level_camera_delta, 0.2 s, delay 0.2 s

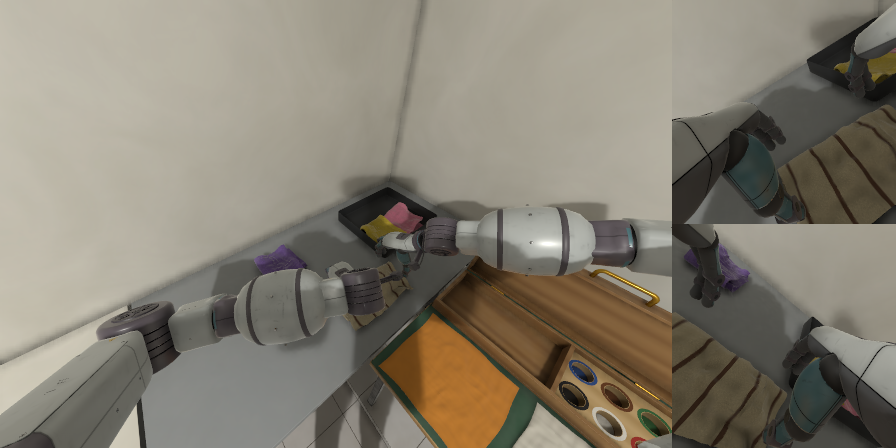R 199 631 497, 7 100 7, -61 -1 79, 92, tips 21 2 153, 30 114 154, 6 114 154. L 34 631 379, 9 99 7, 52 1 -86, 92, tips 21 -2 153, 30 -114 155, 6 -114 155. Base. Head -10 42. Camera 1514, 0 67 74, 100 0 0

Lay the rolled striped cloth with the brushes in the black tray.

R499510499500500501499t500501500i500499500m500499500 L501511500501499498499t500499500i500500500m500500500 B500500500 E500500
